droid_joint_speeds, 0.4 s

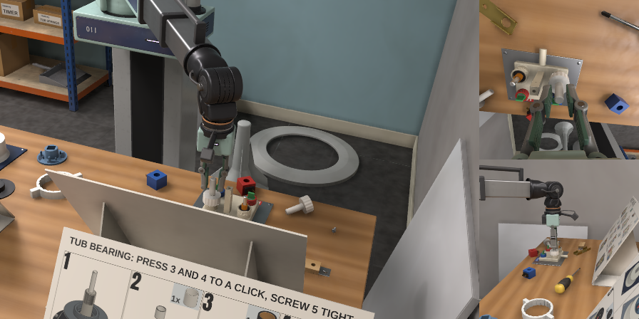R joints -40 85 139 144 0 -86 -150, 615 476 86, 0 -1 -100, 17 -99 0, 23. Torso joints 663. Base. Camera 1582 765 752, -83 -20 -51, -28 96 8

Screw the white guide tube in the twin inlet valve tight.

[0.00, 0.00, 0.000, 0.000, 0.00, 0.00, -0.38, 1.00, 0.000, 0.000, 0.000, 0.000]
